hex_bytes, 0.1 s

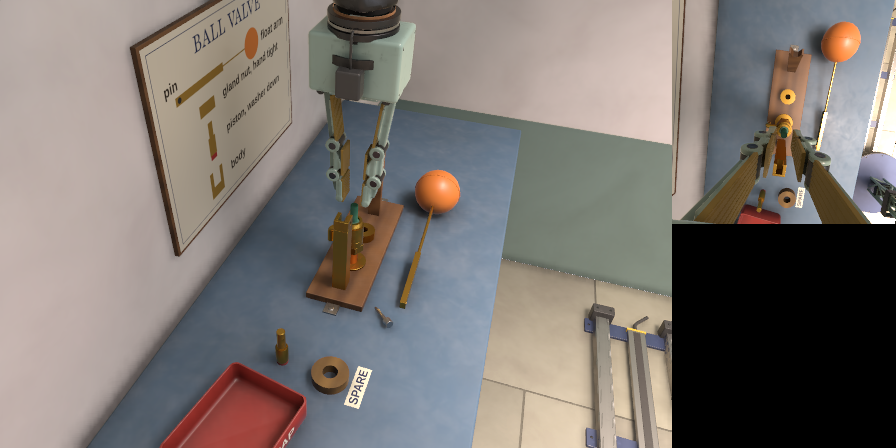R 39 476 686, 0 100 0, 95 0 -32, 27. Camera 645, 1 63 78, 100 -2 0

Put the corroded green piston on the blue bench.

8007FD825800800800D96
